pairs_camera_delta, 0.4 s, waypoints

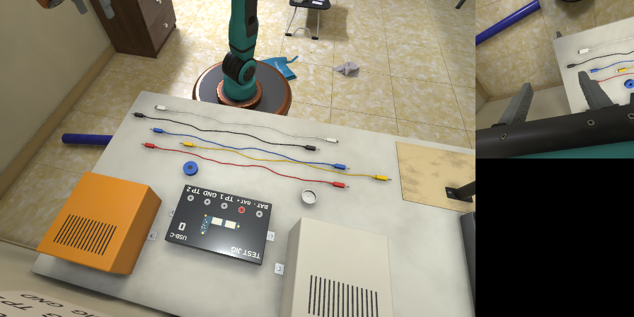R -362 -378 579, 0 51 86, 96 23 -14, 69. Camera 607, -1 -49 -87

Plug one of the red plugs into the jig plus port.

position x=+36 y=+91 z=+14 rotation rx=-12.1 ry=+6.4 rz=+25.4 grip=-43
